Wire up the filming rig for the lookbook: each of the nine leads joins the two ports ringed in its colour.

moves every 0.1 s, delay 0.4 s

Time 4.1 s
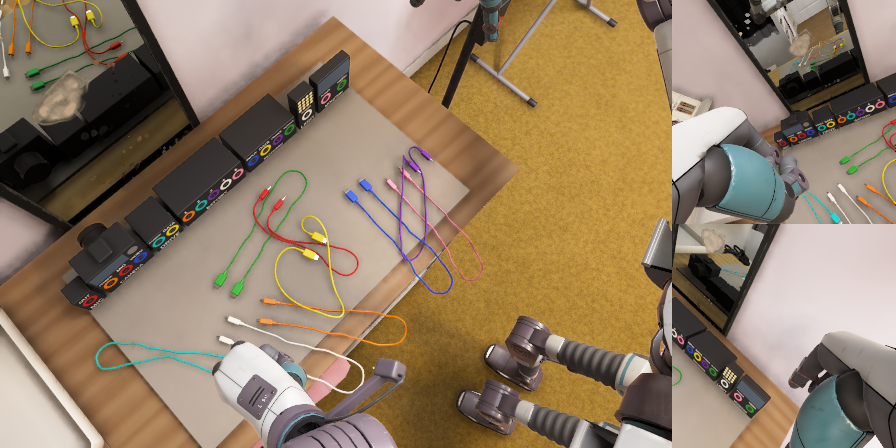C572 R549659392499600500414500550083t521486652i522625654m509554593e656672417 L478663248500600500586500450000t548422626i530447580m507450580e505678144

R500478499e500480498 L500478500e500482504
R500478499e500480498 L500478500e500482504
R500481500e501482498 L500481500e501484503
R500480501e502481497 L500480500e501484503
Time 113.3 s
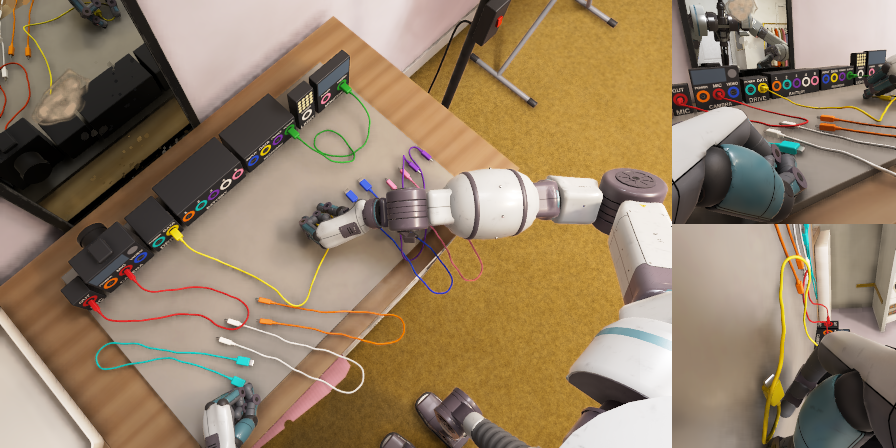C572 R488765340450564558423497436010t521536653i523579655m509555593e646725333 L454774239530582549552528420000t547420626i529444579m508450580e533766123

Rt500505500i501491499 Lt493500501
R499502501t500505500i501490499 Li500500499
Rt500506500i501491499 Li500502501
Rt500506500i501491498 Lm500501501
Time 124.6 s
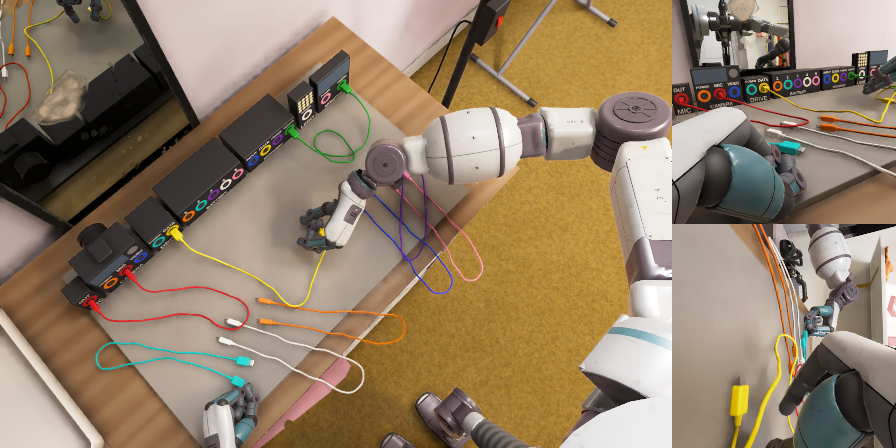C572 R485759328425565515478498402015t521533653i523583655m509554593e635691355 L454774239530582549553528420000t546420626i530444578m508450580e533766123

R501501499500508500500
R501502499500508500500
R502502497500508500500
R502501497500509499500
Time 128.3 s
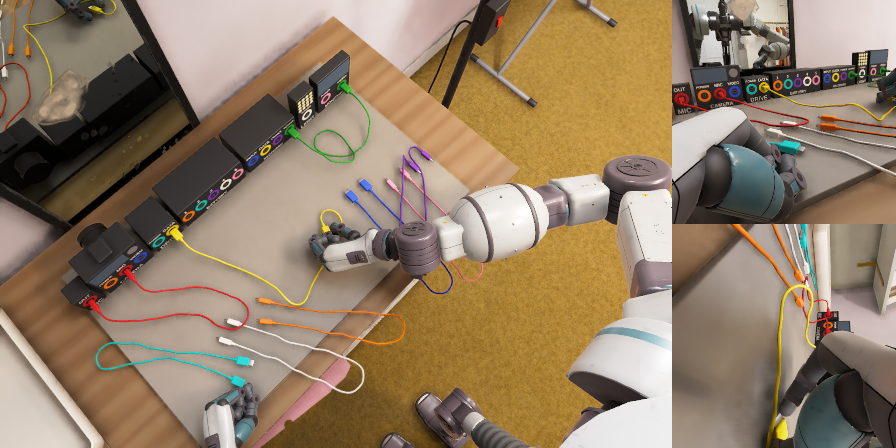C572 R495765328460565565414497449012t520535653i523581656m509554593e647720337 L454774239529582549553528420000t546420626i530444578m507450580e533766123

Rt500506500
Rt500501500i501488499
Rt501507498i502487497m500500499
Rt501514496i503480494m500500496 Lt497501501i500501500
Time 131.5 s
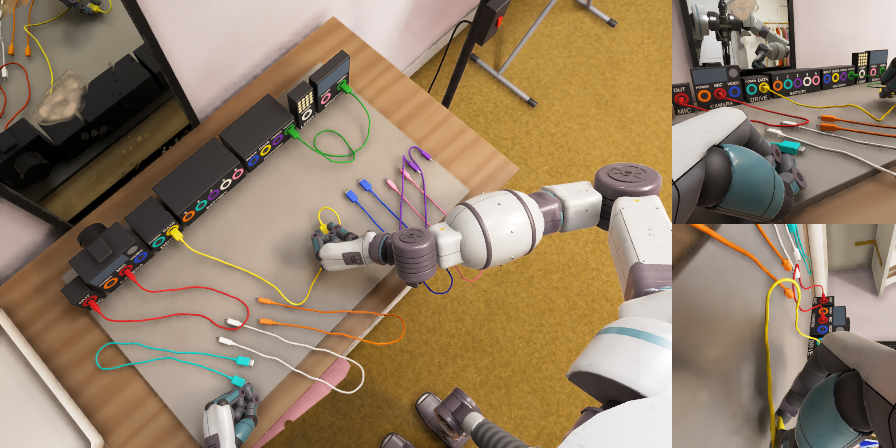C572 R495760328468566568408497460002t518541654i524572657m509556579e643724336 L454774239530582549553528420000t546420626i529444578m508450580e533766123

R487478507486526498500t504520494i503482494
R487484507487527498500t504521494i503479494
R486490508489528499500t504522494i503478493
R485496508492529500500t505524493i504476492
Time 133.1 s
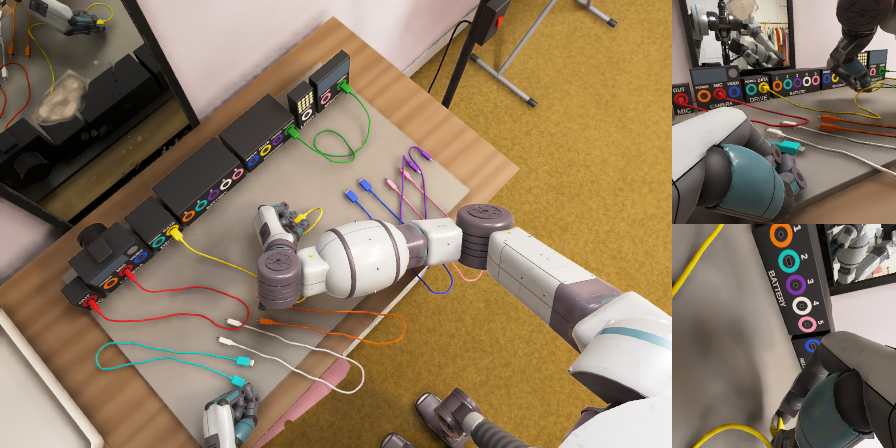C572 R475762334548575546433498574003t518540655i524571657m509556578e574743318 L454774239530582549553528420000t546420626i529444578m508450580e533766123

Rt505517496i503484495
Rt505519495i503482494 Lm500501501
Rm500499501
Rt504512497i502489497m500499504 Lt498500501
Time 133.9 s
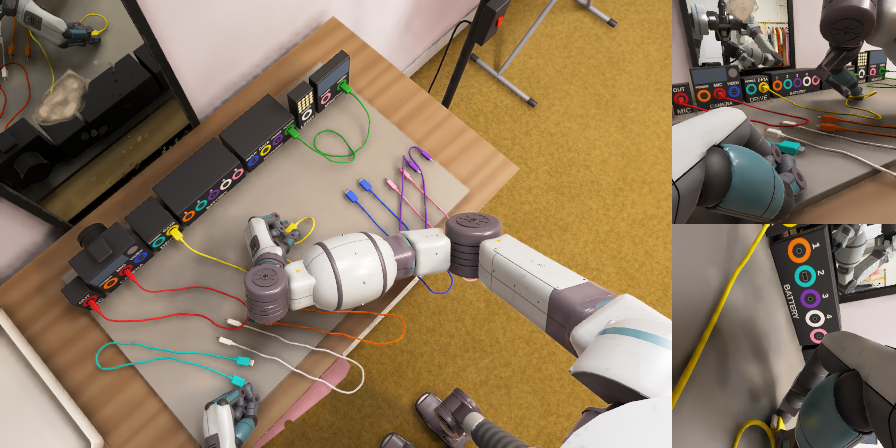C572 R472765331548574547432497573003t518540655i524572657m509556579e572743316 L454774239530582549553528420000t546420626i529444578m507450580e533766123

Rt501492499i499510498m500500503
Rt502494500i500503499m500501502
Ri500498501
hold
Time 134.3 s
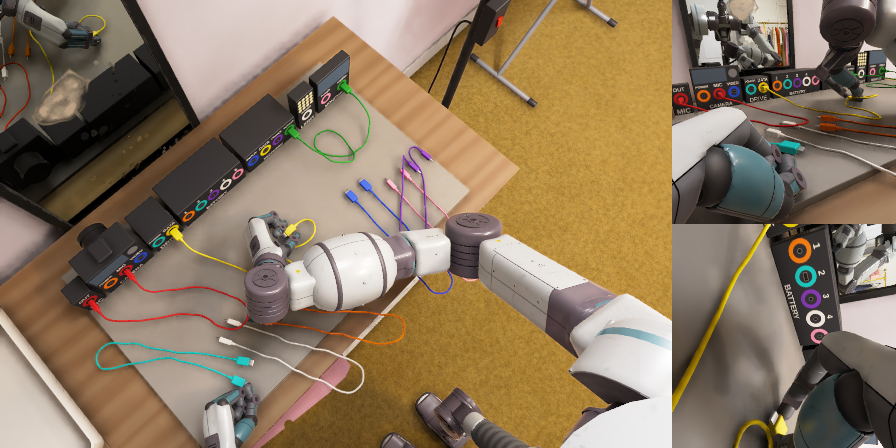C572 R472765331548574547432497573014t520534653i523583655m509553590e572744316 L454774239530582548553528420000t546420626i529444578m507450580e533766123

R499500500t502497501
R499495501t503498501
R500488501i500499500e499494506 Lt498501501
R500484501500498500500t500502500e501492509
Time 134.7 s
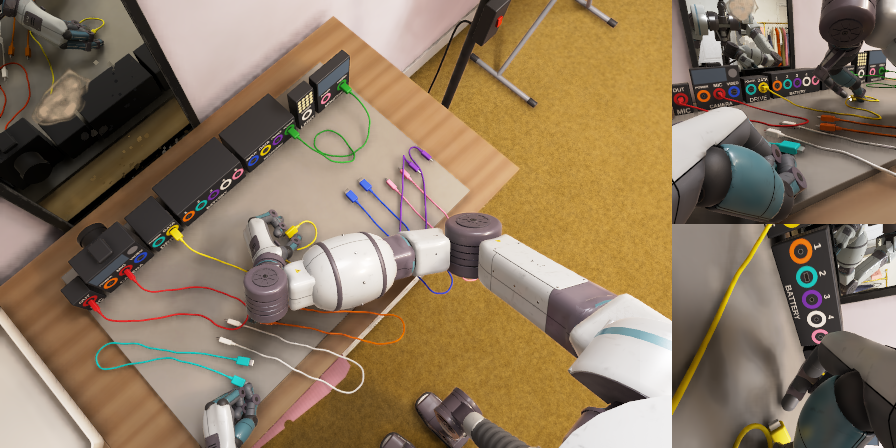C572 R472765331548574547432498573021t521529652i522588654m509554593e572744316 L454774239530582549553528420000t546420626i529444578m507450580e533766123

R500484501500494500500t499503500
R501491500500487499500t498503500
R502496499501480499500t499502500 Lm500500502
R502499499501475499500
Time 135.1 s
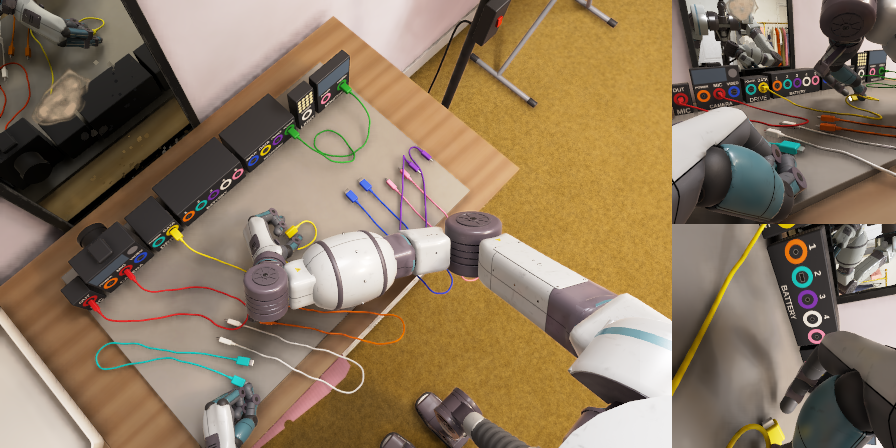C572 R472761331548574547432497573022t523527653i523586655m509554593e572742319 L454774239530582549553528420000t546420626i529444578m507450580e533766123

R502499499500471500500
R503499499500470500500e545485527
R504498499501470500500
R503499500501469500500
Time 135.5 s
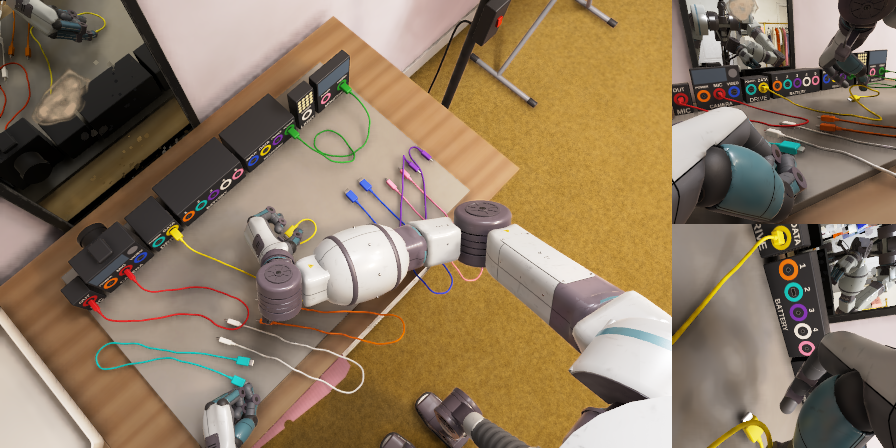C572 R473757331536573558417497556019t522530653i523586655m509554593e582739325 L454774239530582549553528420000t546420626i529444578m508450580e533766123

R503500500500469500500
R504501501500469500500
R504501502500469500500e545465524
R503501503500469501500e541460523 Lt498500501
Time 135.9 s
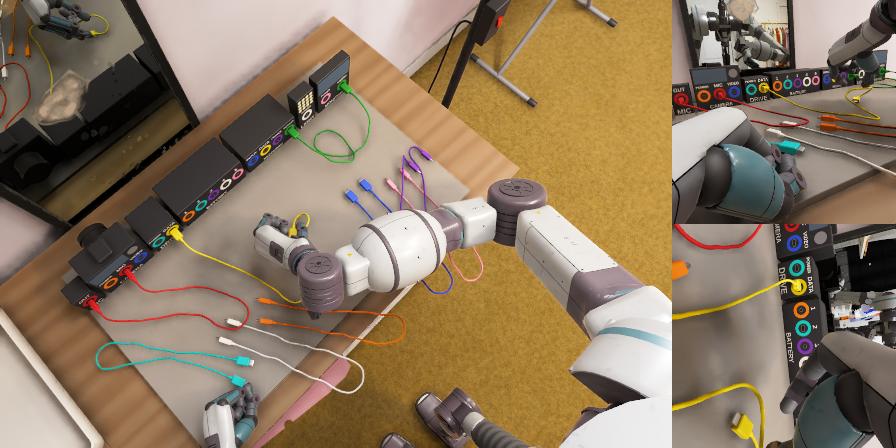C572 R473756331508572569401497514019t522530653i523585655m509554593e601732336 L454774239530582549553528420000t546420625i529444578m508450580e533766123

R502502504500469501500
R503503504500469500500 Lm500501502
R503502504499470500500
R501501504499475501500
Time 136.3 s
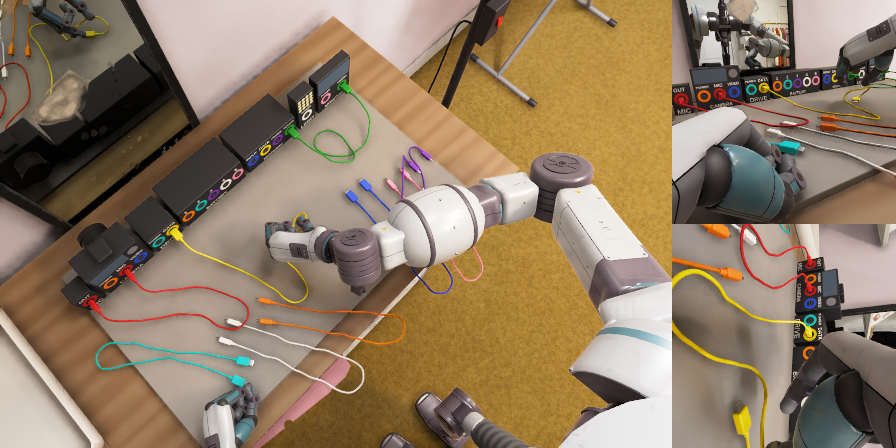C572 R474755331477571567405498469019t522530653i523585655m509554593e619719345 L454774239530582549553528420000t546420625i529444578m508450580e533766123

R500501504499480501500 Lt498501501
R500502504499483500500e498462514
R499501504499484500500e495465512
R499501504499486500500e492467511
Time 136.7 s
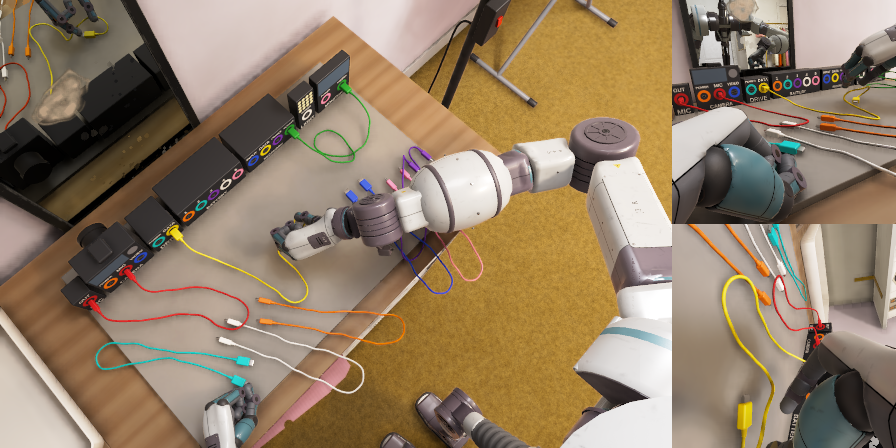C572 R475756331450569552427498432019t522530653i523585655m509554593e628700353 L454774239530582549553528420000t546419626i529444578m508450580e533766123

R499501504500488500500e492474508
R499501504500489499500e495489504
R498501503500489499500e499505499
R499502501499488500500
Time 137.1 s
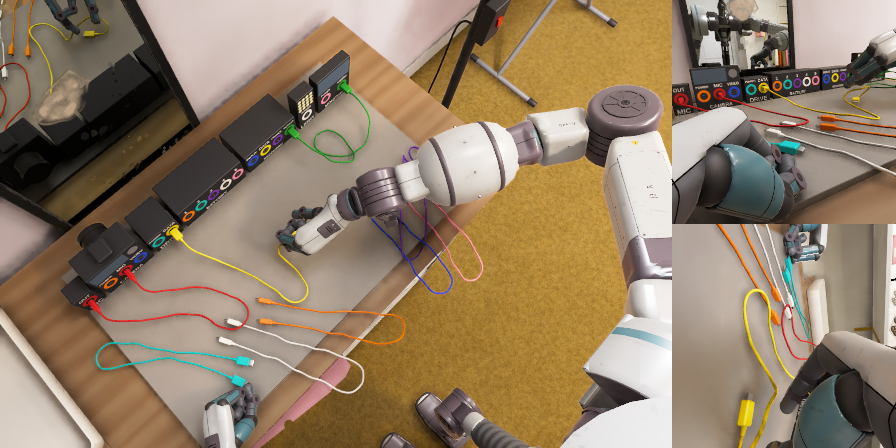C572 R475756331437569537446497416019t522530653i523585655m509554593e626686358 L454774239530582549553528420000t546420625i529444578m508450580e533766123

R499502503500485500500e502527492
R499502504500480500500
R499502504500475501500
R498501505500472502500
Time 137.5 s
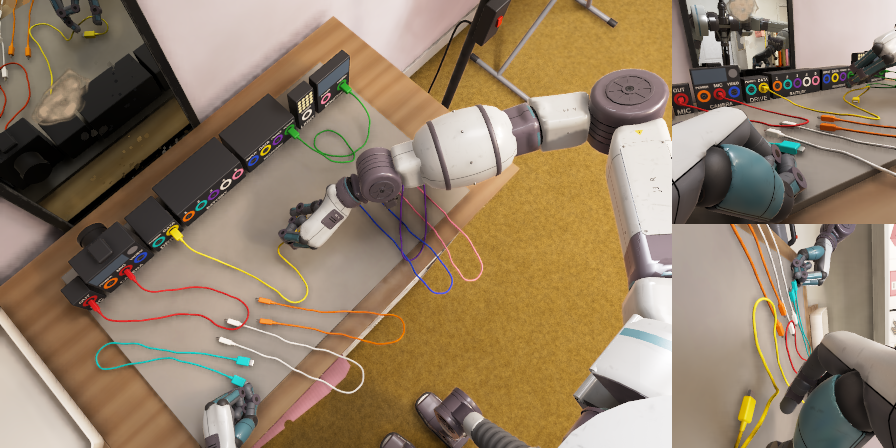C572 R475756332432569526461497408019t522530653i523585655m509554593e626686358 L454774239530582549553528420000t546420625i529444578m508450580e533766123

R497502505500470501500e469511499
R497502505500470501500e461505501
R496501506500470500500e455502501
R496503505500470500500e451502499
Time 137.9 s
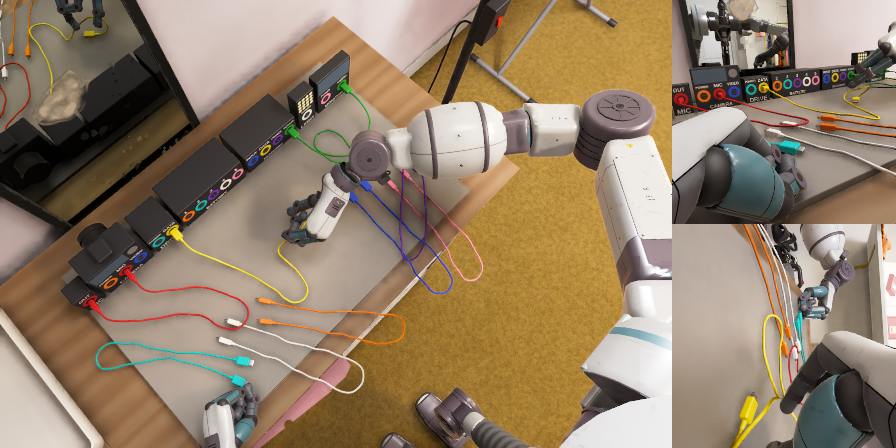C572 R475756332426567503492496400019t522530653i523585655m509554593e622697355 L454774239530582549553528420000t546420625i529444578m508450580e533766123

R495502505500472500500e451499498
R495502504500476499500e456497497 Lt498500501
R496502503501482499500e464497497
R497503502501487499500e475497497
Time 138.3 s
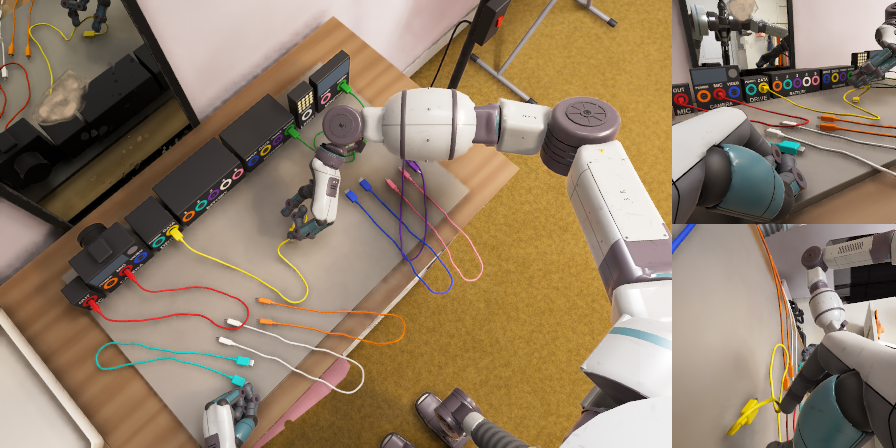C572 R475755332430565470536496407019t522530653i523585655m509554593e604699355 L454774239530582549553528420000t546420625i529444578m508450580e533766123

R498502502501492499500
hold
hold
hold
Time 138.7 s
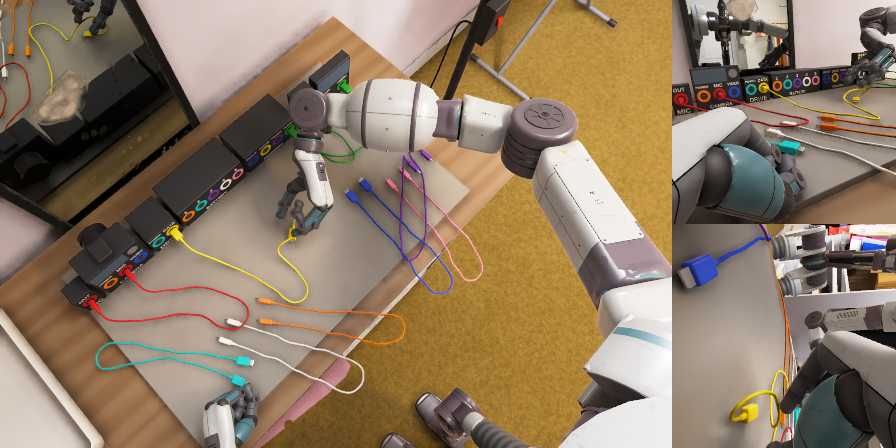C572 R475756333442563448564496423019t522530653i523585655m509554593e589698354 L454774239530582549553528420000t546420626i529444578m508450580e533766123

hold
Li499500500
R498502500
hold
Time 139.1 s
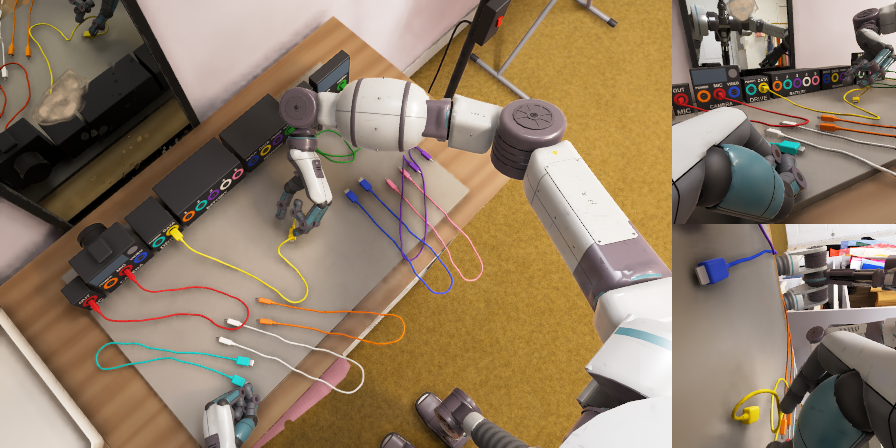C572 R475756333445564446568496426019t522530653i523585655m509554593e588698354 L454774239530582549553528420000t546419626i528444578m508450580e533766123

Li500501500m500500501
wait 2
R495501506500501500500t500502500i500498500
R491502512500503500500t500504499i500496499m500500499
R489506515500504500500t500501500i500499500m499500500 Li500501501m500501502
R490510515500504500500t500502500i500497500
R494513510t500507499i501493499m500500497 Lt497501501
R500514503t500501500i500499500m501500500
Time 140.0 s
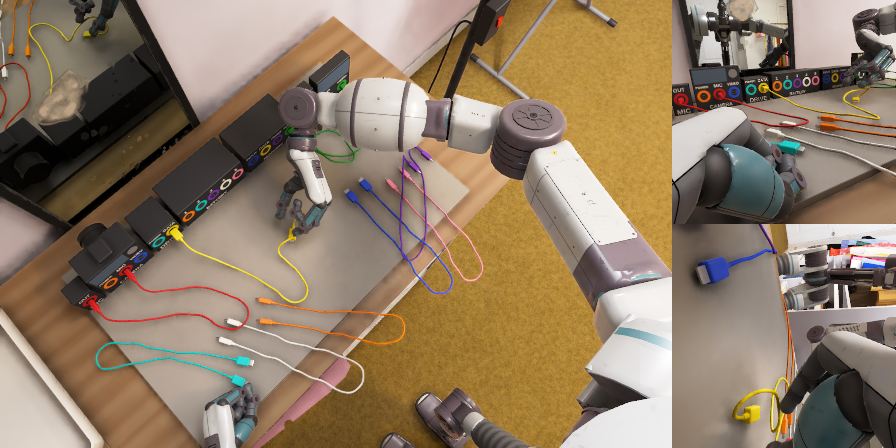C572 R474756335444564447567496426018t522531653i523585655m509554593e586698354 L454774239530582549553529420000t546419626i529444578m508450580e533766123

R507511496501497500500t500499500i500502500m500500501e504501501
R513505491501495500500e509498503
R515501488500494500500e511498503
R516502487500494499500
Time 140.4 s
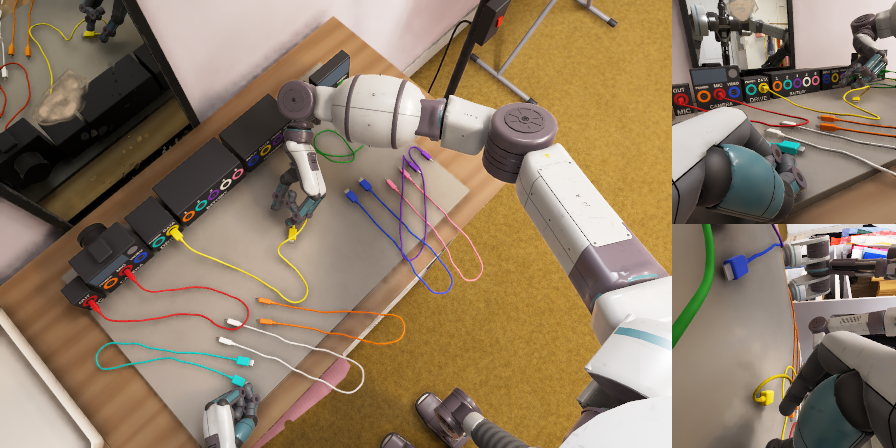C572 R471760340442564449564496423010t522536653i523579654m508554591e584700352 L454774239530582549553529420000t546419626i529445579m508450580e533766123

R514502489500494499500
R510501492499495500500
R505501496
hold
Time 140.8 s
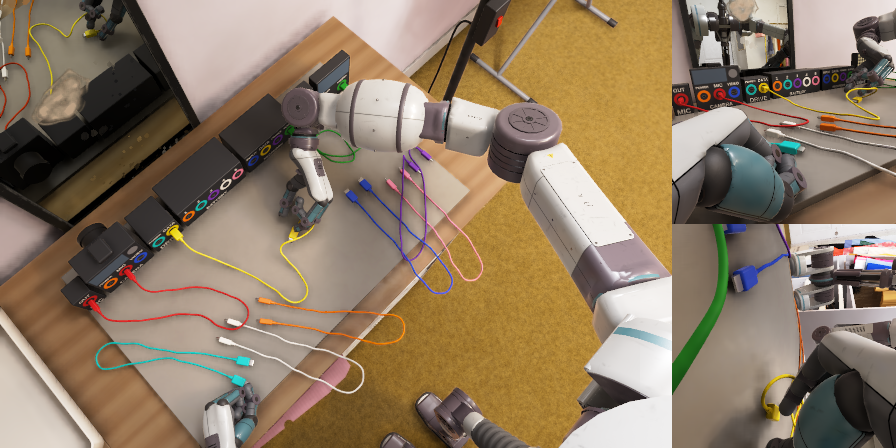C572 R477762335446564445569497428015t522533653i523583655m508554593e588699353 L454774239530582549553529420000t546420625i529445579m508450580e533766123

R498501500
hold
hold
R498498499501500499500t500503500i500498500m500500499 Lm499501502
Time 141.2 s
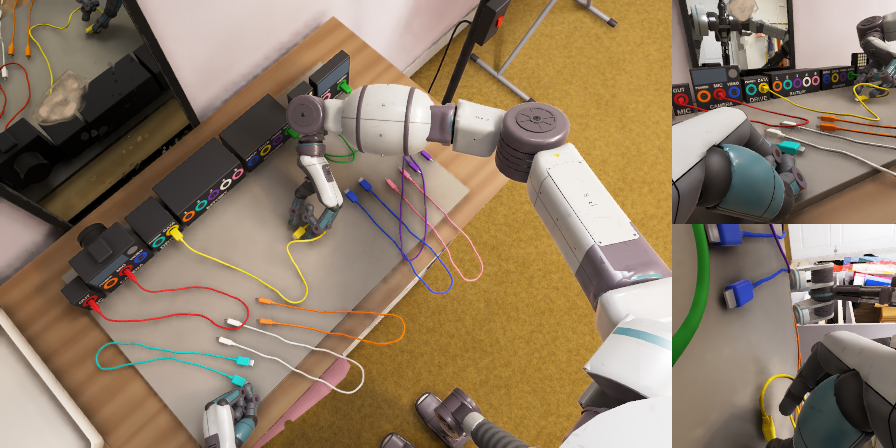C572 R482762332449564442573497432015t522533653i523583655m508554593e590700353 L454774239530582549553529420000t546420625i529445579m508450580e533766123

R498497497501501499500t500501500i499500500m501500500
R499503498t500504499i500497499m500500499
R499512500t500499500i500501500m500500501
R498514501
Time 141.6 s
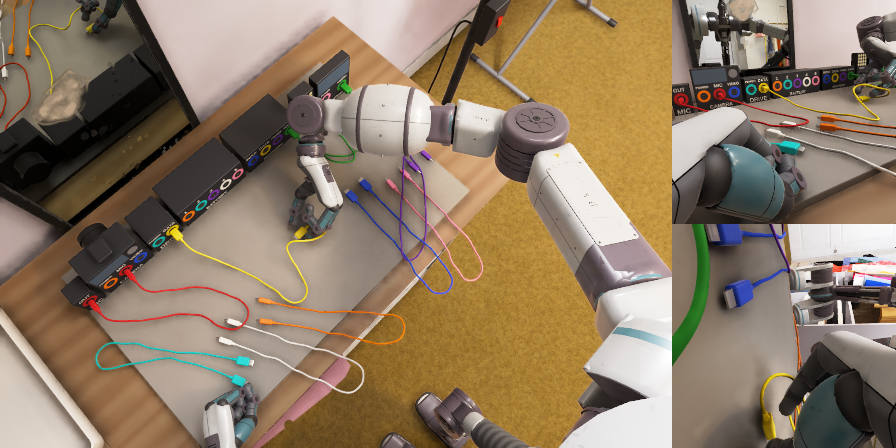C572 R481762332449564442573496432015t522533653i523583655m508554593e590700354 L454774239530582549553528420000t546420625i529445579m508450580e533766123

R498512500e497502499
R499508500
Lm500500502
Rt501502500i500498500m500500499
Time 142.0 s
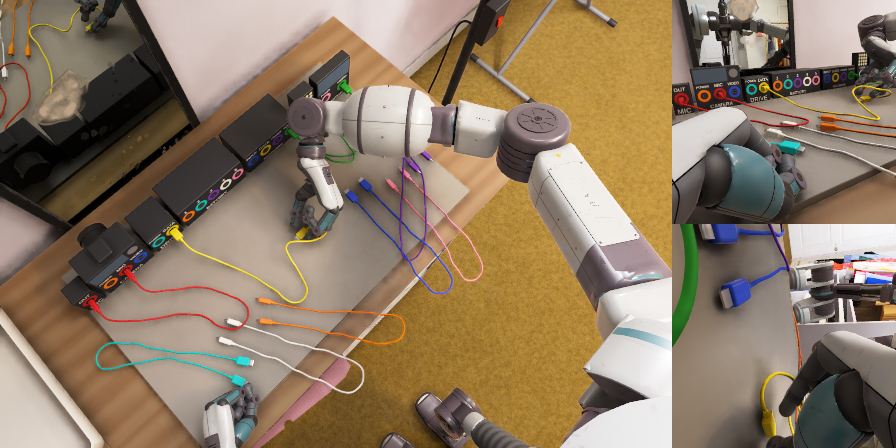C572 R481764331449564443572497431012t522536653i523581654m509554593e590701353 L454774239530582549553528420000t546420626i529445579m507450580e533766123

Rt502507499i501493499m500500496
R499502500t502509498i502491498m500500497
R499497500t501506499i501494499
R499492501t501498501i500501500m500500501
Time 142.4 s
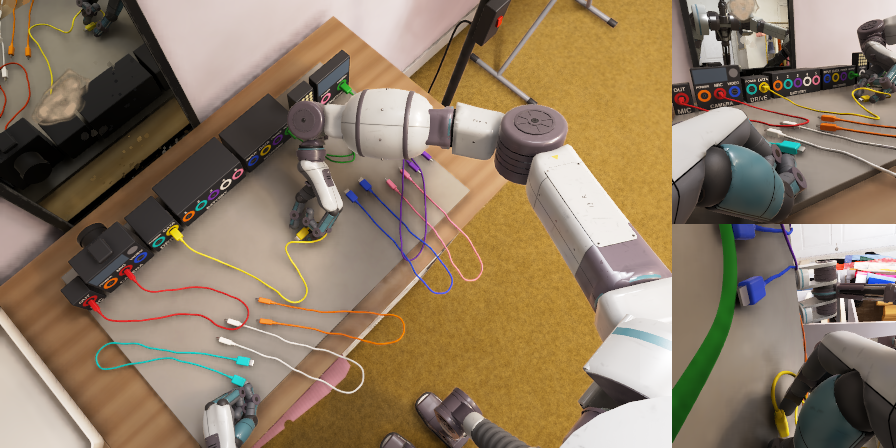C572 R481765331449564443572497431013t520534653i523582654m509554593e590701353 L454774239530582549553528420000t546420625i529445579m507450580e533766123

R501489500500501500500t500492501i499506501m500500502 Lm500501502
R503492499t500493501i499506501
R503502499499501500500m500500502
R500510499m500500501
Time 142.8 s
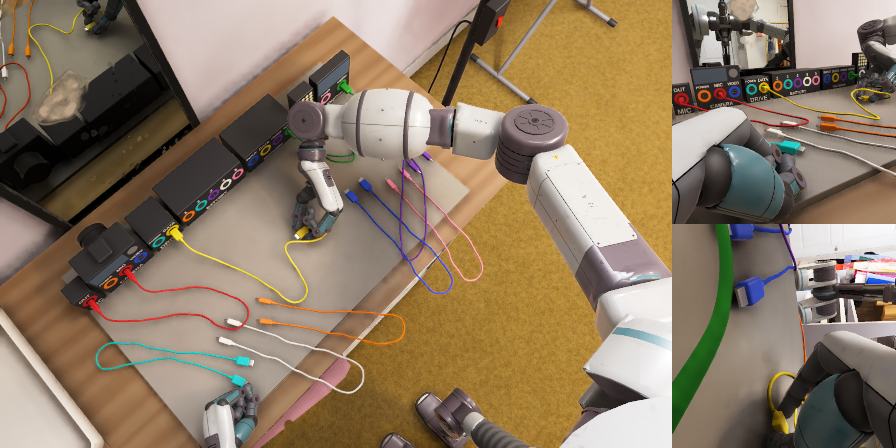C572 R482764331449564443572496431005t522541652i524577654m509554590e591700353 L454774239530582549553528420000t546420625i529445579m507450580e533766123

R499514500
R498512500
R498508500e498499500
Re498498501
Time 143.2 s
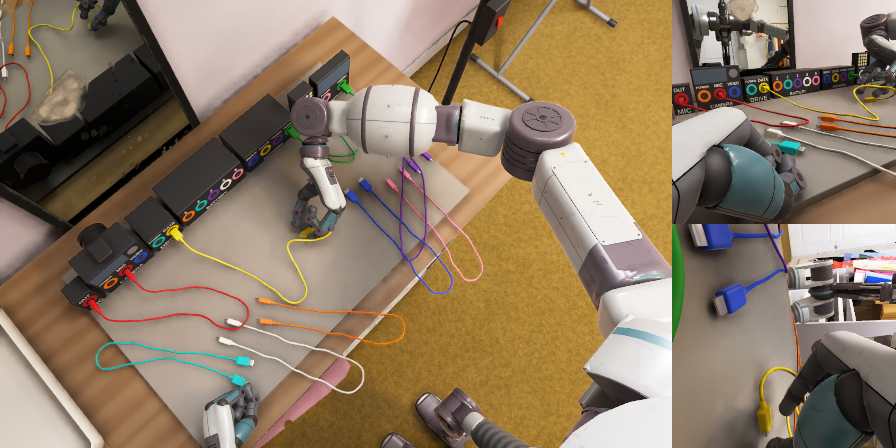C572 R483763331448564444571496430015t521533653i523583655m509554593e593701353 L454774239530582549553528420000t546420625i529445579m508450580e533766123

hold
Rt502499501
R498504500
R498499500
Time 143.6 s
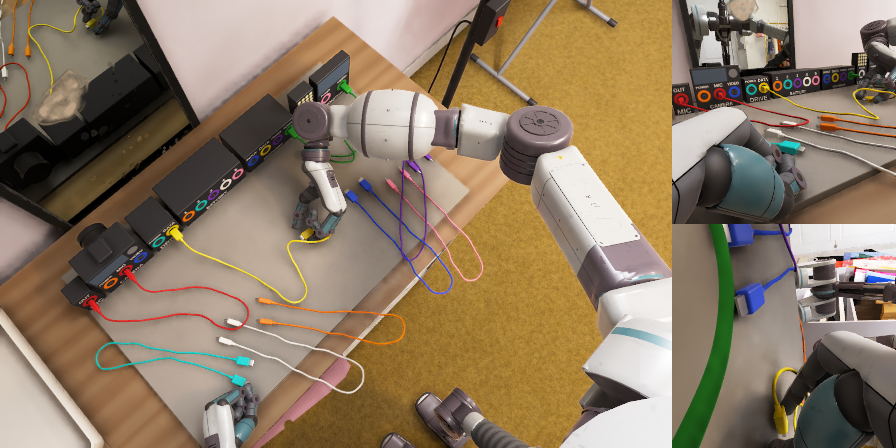C572 R483765331447564443571496430015t520534653i523584655m509554593e593701353 L454774239530582549553528420000t546420625i529445579m508450580e533766123

R498494500t503498501
R500489500500502499500
R503489499501505500500t500500499
R506496499501507500500t499501499
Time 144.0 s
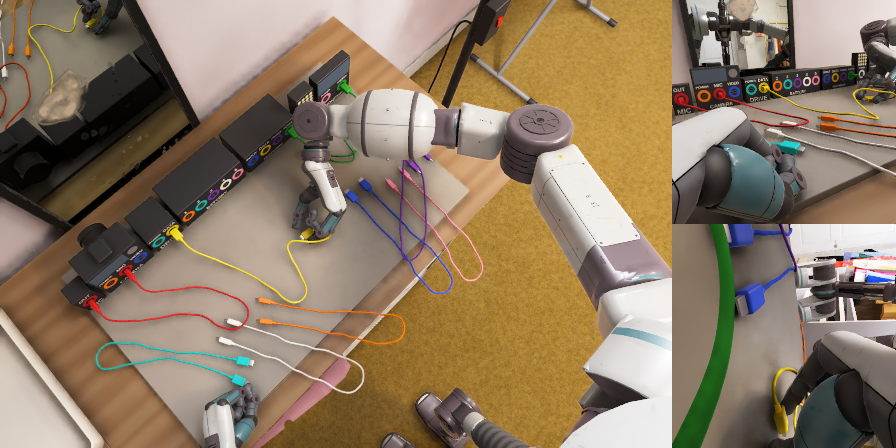C572 R483765331447564443571496430015t520534653i523584655m509554593e593701353 L454774239530582549553528420000t546420625i529445579m508450580e533766123

R507502499500507500500
R504508500499505500500t499500500
R500511501
R499513500e499502499
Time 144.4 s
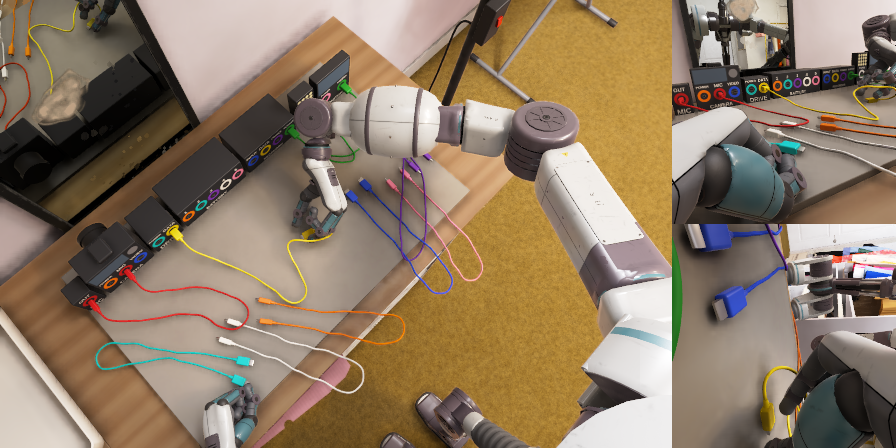C572 R484761331445565447568497426016t522532653i523584655m509554593e599700355 L454774239530582549553528420000t546420625i529445579m508450580e533766123

R499512500 Lt498500501
hold
R499506500
R499506500501500499500t502500500
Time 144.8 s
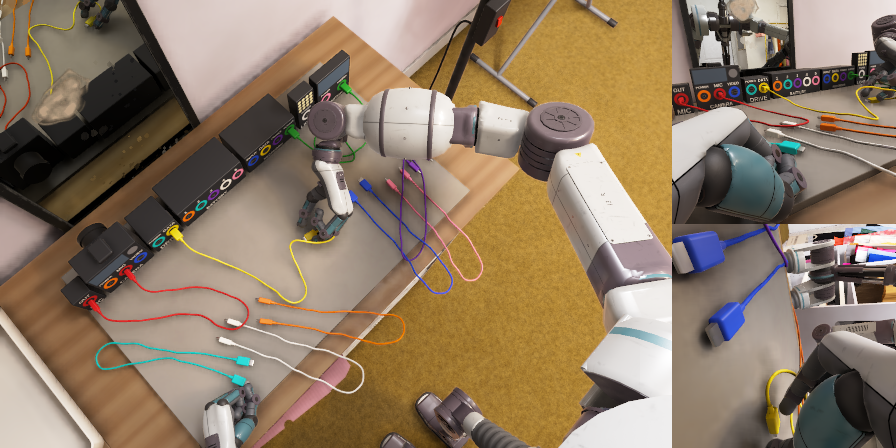C572 R486765331442564450563497423016t521533653i523584655m509554593e602701354 L454774239530582549553528420000t546420625i529445579m508450580e533766123

hold
Rt502501500i500498500
R500506502t502504500i501495500
R502505503t501504500 Lt498501501
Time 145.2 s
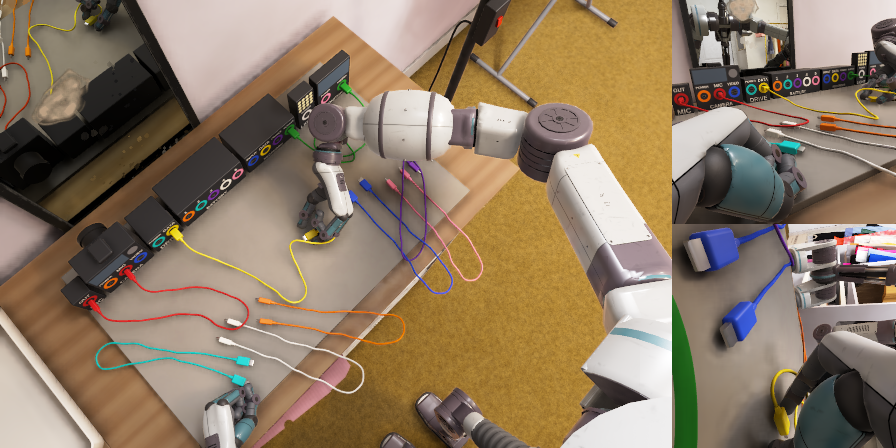C572 R486765331442564450563496422016t520533653i523584655m509554593e602701354 L454774239530582549553528420000t546419626i529445579m508450580e533766123

R503505503t501504500i501494500
R503506503t501504500i501493499
Rt501504500i501493499
Rt501504500i501493499
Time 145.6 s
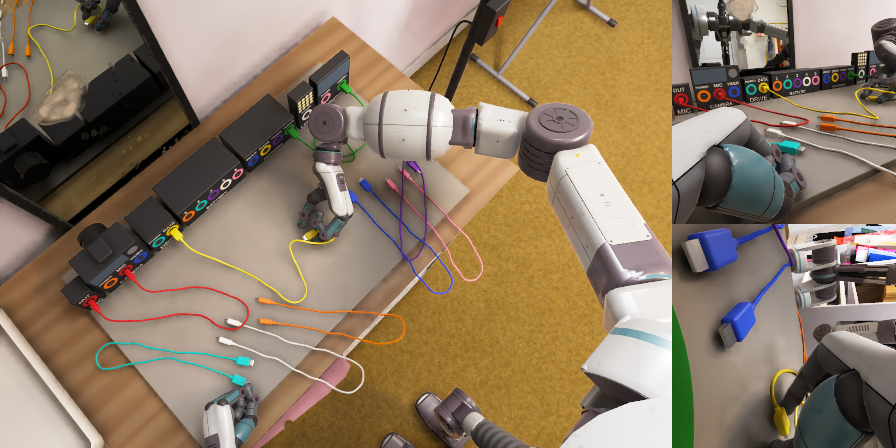C572 R486765331442564450563496422015t520534653i523583655m509554593e602701354 L454774239530582549553528420000t546419626i529445579m508450580e533766123

Rt501504500
Rt501504500i501493500
Rt501504500i501492499
Rt500504500i501491499
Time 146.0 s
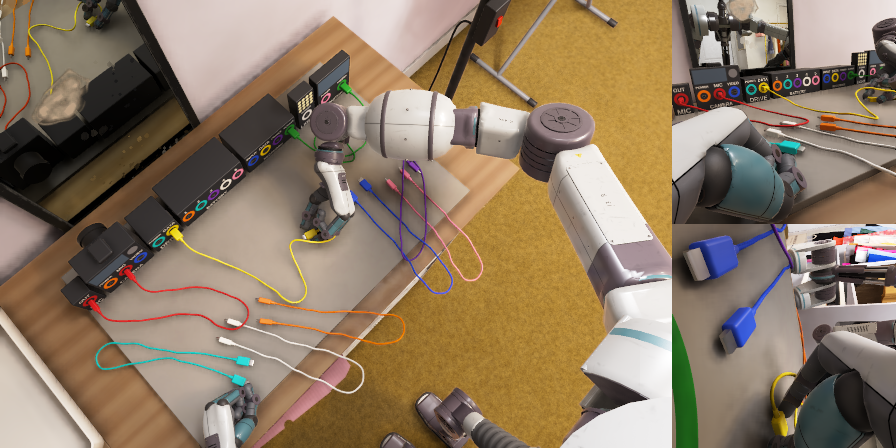C572 R487765331442564450563496422009t521538653i523580655m509554593e602701354 L454774239530582549553528420000t546419626i529445579m508450580e533766123

Rt501500500i501494499
Rt501508498i502486497m500500498 Lt497502501
Rt502516495i504478493m500499496
R499505503t502523492i505471489
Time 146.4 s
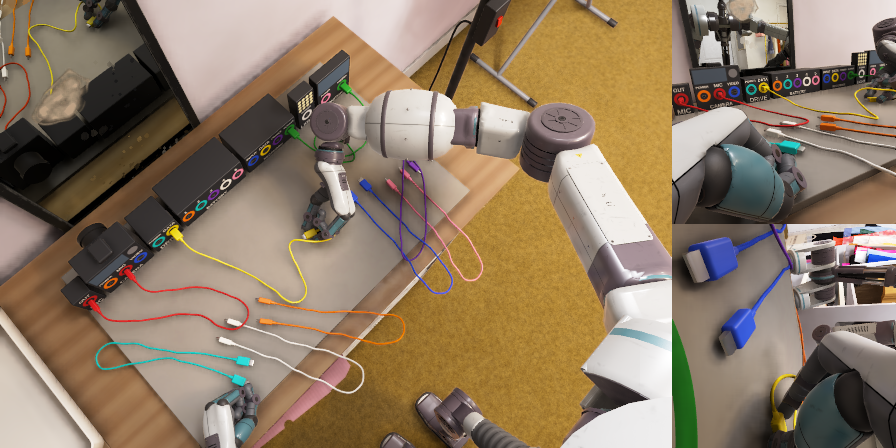C572 R487765331442564449563496422004t521541653i523578656m509554593e603701354 L454774239530582549553528420000t546419626i529445579m508450580e533766123

R498500502t503523492i506470489m500500496
R498493502i505470489m500500496
R498485502502502499500m500500496
R497480502502505498500m500500496e509488505 Lt497501502
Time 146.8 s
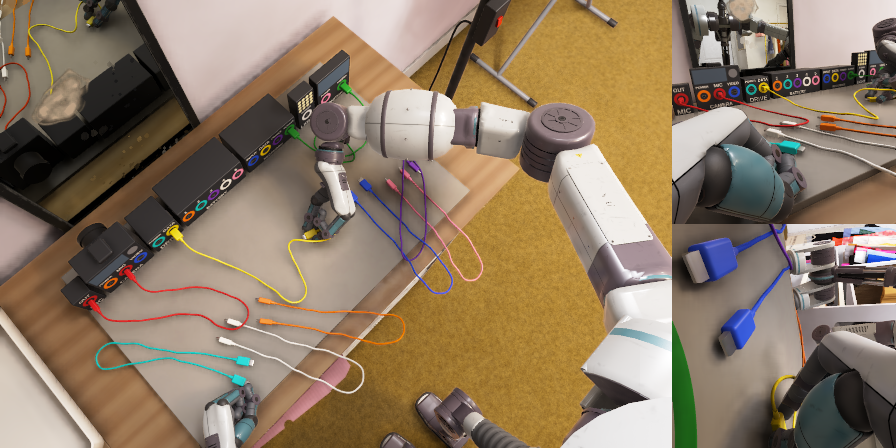C572 R487765331442564449563496423001t521544653i523577656m509554590e602701354 L454774239529582549553528420000t546420625i529445579m508450580e533766123

R496473503502511496500t506522493i505475491m500500496e514483506
R496468505502516494500t505516496i503481494m500500496e520480507
R495460508503521492500t505513496i503484495m500500496e524476508
R494457509504525490500t504516495i501482494e525472508 Lt497500501
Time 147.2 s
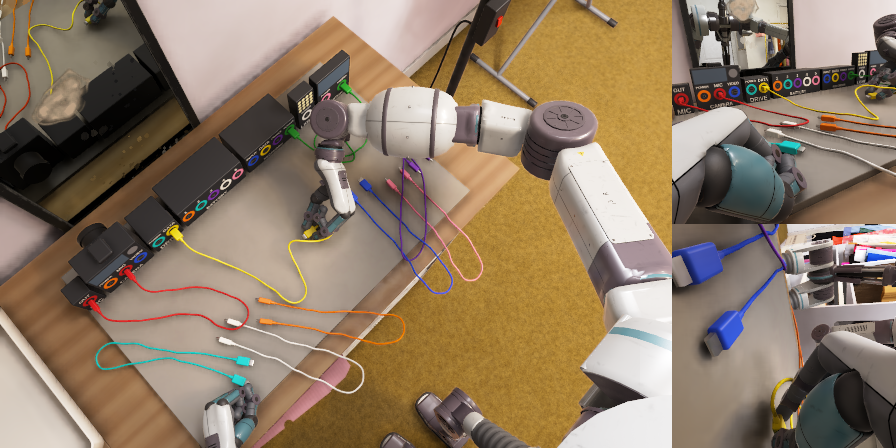C572 R487761331442565452561496421000t518543653i524574656m509554586e605698356 L454774240530582549553528420000t546420625i529445579m508450580e533766123

R493458510504528491500t505519494i503479493m500501498e524472506
R492466511503529492500t505522493i504477492m500502498e521474505
R492478513501529493500t505524492i504475491e518480503 Lm500500502
R491488515500529494500t505526491i504473489e516485502
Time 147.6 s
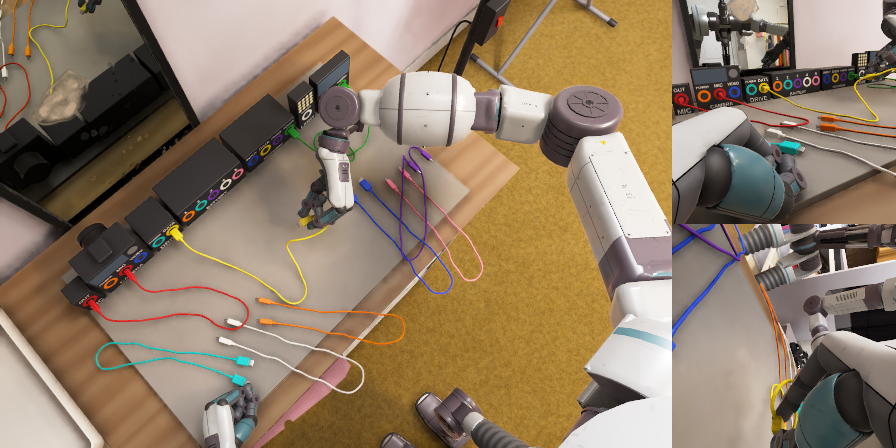C572 R485746335439573471538495408002t518542654i524573656m509554581e614688359 L454774239530582549553528420000t546420625i529445579m508450580e533766123

R490496517500529496500e515487501
R490501518500530499500t506526491e515489500
R490504521502530503500e517491499
R490509522503527506500e516493499
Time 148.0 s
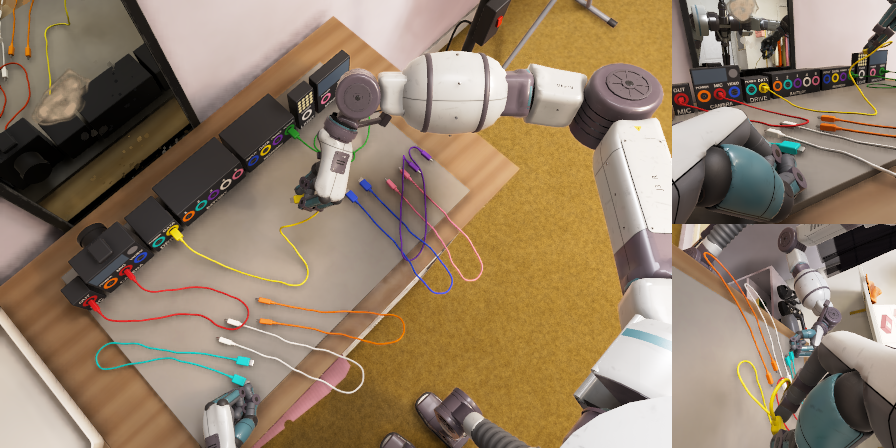C572 R483733341443582500495497400002t518542653i524573656m509556578e622678360 L454774239530582549553528420000t546420626i529445579m508450580e533766123

R491517520505521509500e513498498
R493525516507515510500e509501498
R494529513507512509500e506506498 Lt497501501
R492532515507511509500e501516497
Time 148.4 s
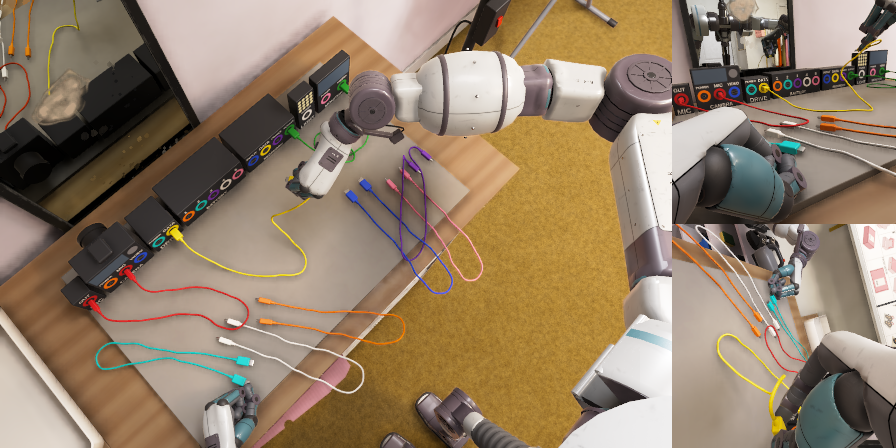C572 R479733350449582526453498412002t517542653i524572656m509556578e628674360 L454774239530582549553529420000t546419625i529445579m508450580e533766123

R486536519507509509500
R483535521506506506500
R482529521
R484521517502501501500
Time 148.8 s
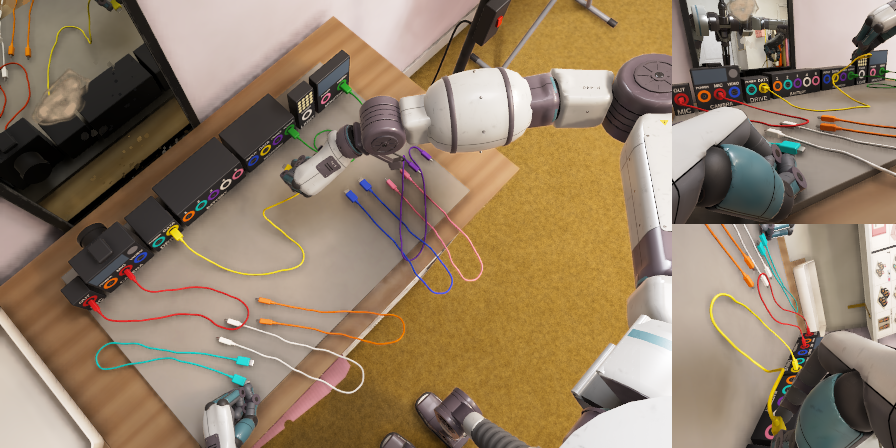C572 R477742358447572544434498425002t517542653i524572656m509556578e630677359 L454774239530582549553529420000t546419625i529445579m508450580e533766123

R488517511
R493513507
Rt506520494i503480493
Rt505513497i502486496
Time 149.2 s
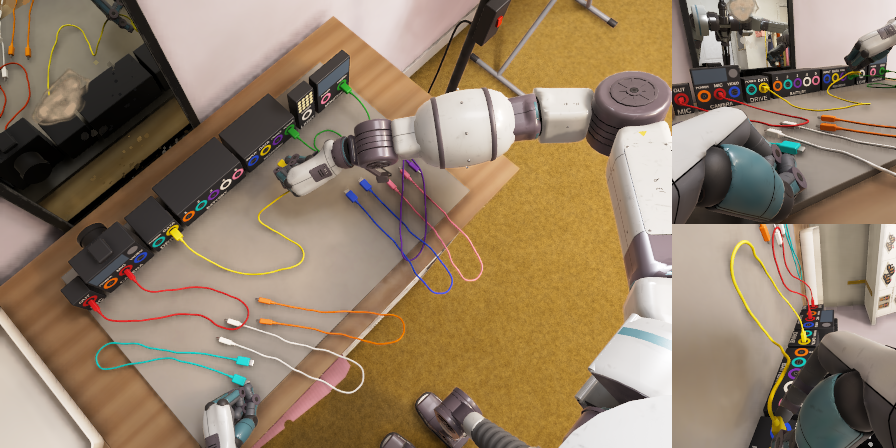C572 R470754367445565552429497429002t517542653i524572656m509556578e624685359 L454774239529582549553528420000t546420625i529445579m508450580e533766123

hold
hold
R496501503495501503500t504519494i502481493
R493501507490503505500t504521494i503480493
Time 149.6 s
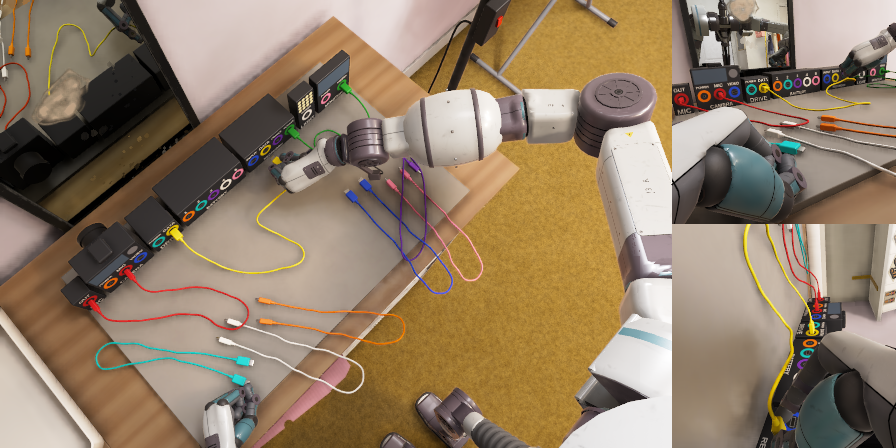C572 R468757369445565553429498430002t518541653i524572656m509556578e622686359 L454774239530582549553529420000t546420625i529445579m508450580e533766123

R492500509489504506500e493487504
R492500508490503506500e499506499 Lm499501502
R494500508493502504500e505523494 Li499500500
R496502506496501502500t505525492i503477491e504524493
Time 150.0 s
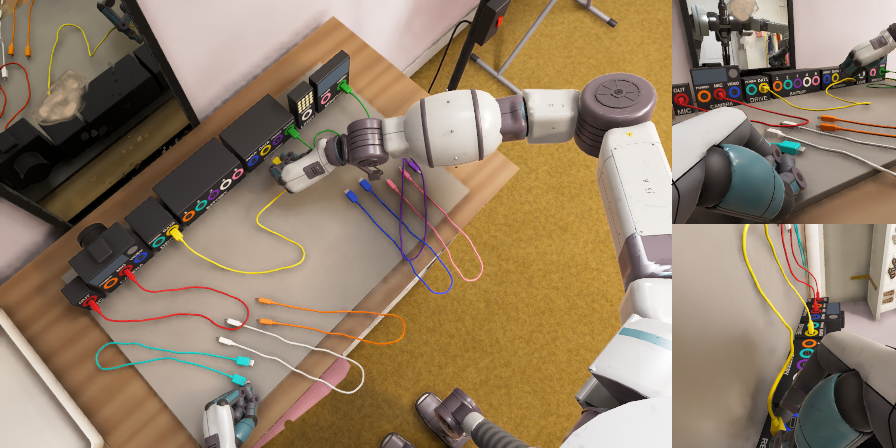C572 R467757369444565551428492431003t518541654i524572656m509556578e621684359 L454774239530582549553529420000t546420625i529445579m508450580e533766123

R495500506t505521494i503481493e501514496
R494501504e498508498 Li501500500m500501502
R494503505 Li501500500
R493503507 Lt497500501
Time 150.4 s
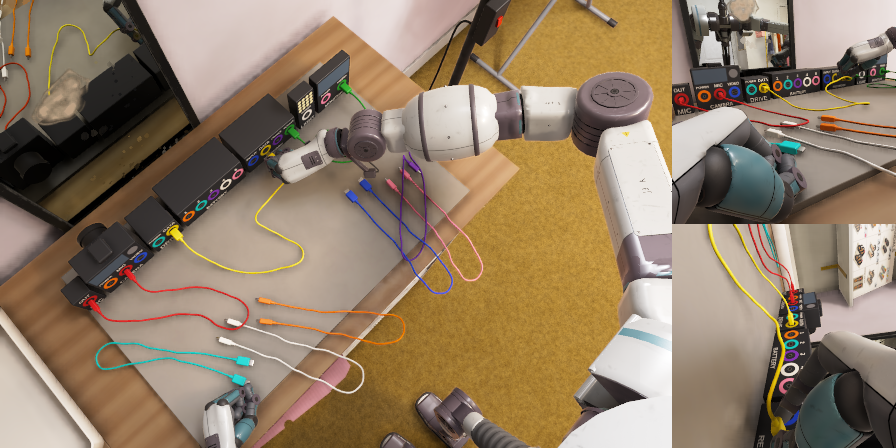C572 R465757372441568544427479435003t518541654i525572656m509556578e621689358 L454774239529582549553528420000t546420625i528444579m507450580e533766123

R493504508t505524492i502477491
R492503509t506528490i503474489
R492504509t507532488i504470487
Rt507534486i506466484
